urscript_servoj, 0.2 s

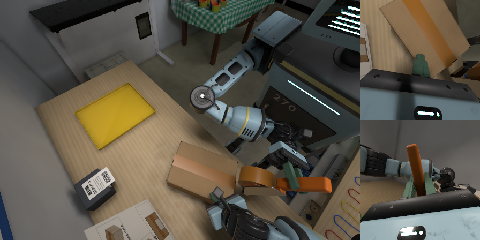R joints 92 6 -104 126 -41 -84 68, 368 145 318, 73 62 30, 47 -77 43, 22. L joints 94 24 -77 79 -79 75 -54, 531 30 149, -13 -51 -85, -97 25 0, 0. Torso joints 466. Base. Camera 668 8 782, -32 -41 -85, -80 60 0
servoj([1.6029, 0.0973, -1.8207, 2.1955, -0.7167, -1.4625, 1.1855]) # right
rq_move(204) # right
servoj([1.6400, 0.4218, -1.3354, 1.3772, -1.3840, 1.3100, -0.9461]) # left
rq_move(255) # left
set_torso([0.466])
set_base([0.000, 0.000, 0.0000])

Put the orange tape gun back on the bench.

servoj([1.6426, 0.1950, -1.7032, 2.3229, -0.6375, -1.4832, 1.2120]) # right
rq_move(254) # right
servoj([1.6377, 0.4220, -1.3362, 1.3785, -1.3849, 1.3085, -0.9446]) # left
set_base([0.000, 0.000, 0.0001])
